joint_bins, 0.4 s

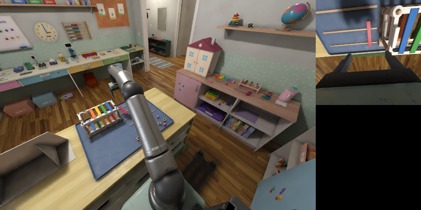R joints 16 54 7 47 -4 70 -10, 751 -155 205, 17 0 -99, 2 100 0, 92. Torso joints 564. Base. Camera -5 94 733, 55 -50 -67, -67 -74 0

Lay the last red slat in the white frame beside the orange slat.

130 151 125 134 126 103 124 212 128 128 128 128
